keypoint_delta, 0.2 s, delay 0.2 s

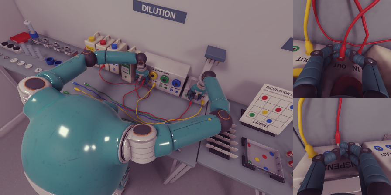R 372 726 629, -4 98 18, -92 -11 38, 0, tips 0 1 138, 12 1 142, -12 1 142. L 34 733 770, 12 98 18, -96 6 27, 9, tips 0 15 144, 12 -10 146, -12 -13 145. Base. Camera 784, 6 76 64, 100 -8 0

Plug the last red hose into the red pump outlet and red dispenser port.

R502502503t500493508i500502505m500503504 L504499513506500495489501501t500471483i500524487m500523489 B500500500
